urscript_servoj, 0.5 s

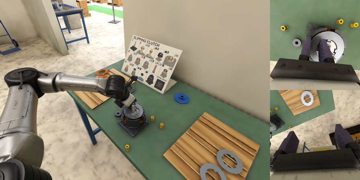R joints 129 7 -104 66 -52 99 -123, 534 1 436, 0 0 -100, 0 -100 0, 94. L joints 99 92 -105 125 -114 70 51, 418 480 123, 41 13 -90, 24 -97 -3, 23. Torso joints 303. Base. Camera 203 72 611, 39 65 -65, 86 -52 0
servoj([2.2469, 0.1257, -1.8153, 1.1433, -0.9032, 1.7260, -2.1547]) # right
rq_move(0) # right
servoj([1.7333, 1.6052, -1.8302, 2.1823, -1.9914, 1.2220, 0.8937]) # left
rq_move(193) # left
set_torso([0.303])
set_base([0.000, 0.000, 0.0000])

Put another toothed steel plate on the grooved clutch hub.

servoj([1.7294, 1.6075, -1.8276, 2.1801, -1.9904, 1.2279, 0.8869]) # left
rq_move(166) # left
set_base([0.000, 0.000, 0.0001])
